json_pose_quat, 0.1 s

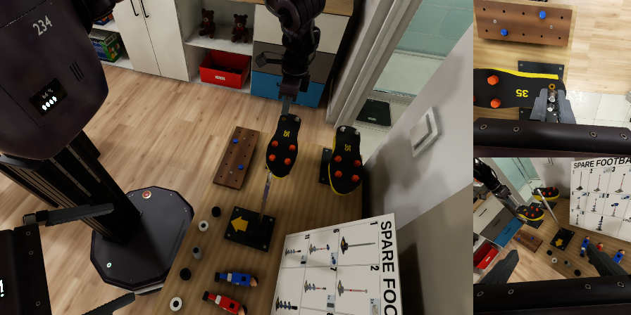R 369 -240 335, 53 64 -56, 56 -76 -32, 110. L 557 276 180, 1 0 -100, 5 100 0, 14. Base. Camera 551 -282 669, -15 57 -81, 97 25 0
{"right": {"position": [0.369, -0.240, 0.335], "rotation": [0.280, -0.858, -0.206, -0.377], "gripper": 0.110}, "left": {"position": [0.557, 0.276, 0.180], "rotation": [0.003, 0.024, 1.000, -0.002], "gripper": 0.014}, "base": [0.000, 0.000, 0.000]}

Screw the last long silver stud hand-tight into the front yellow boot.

{"right": {"position": [0.370, -0.241, 0.334], "rotation": [0.279, -0.859, -0.206, -0.377]}, "left": {"position": [0.558, 0.276, 0.177], "rotation": [0.003, 0.025, 1.000, -0.001], "gripper": 0.008}}
